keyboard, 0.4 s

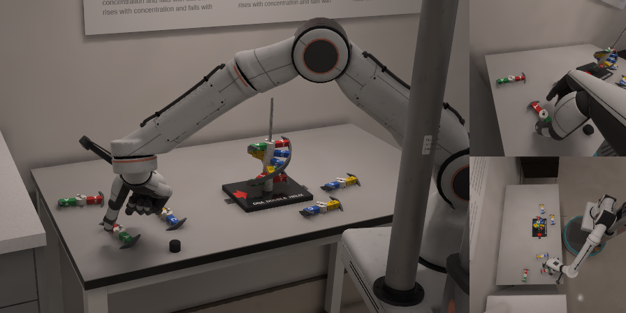R -240 737 1394, -38 91 17, 41 1 91, 41, tips 22 24 176, 22 109 178, 8 62 105, -14 57 94, -30 55 84. Camera 794, 1 38 92, 100 -3 0

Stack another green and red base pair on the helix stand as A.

> a1 f14 w1 x16 thumb 0 13 0 index 0 -12 0
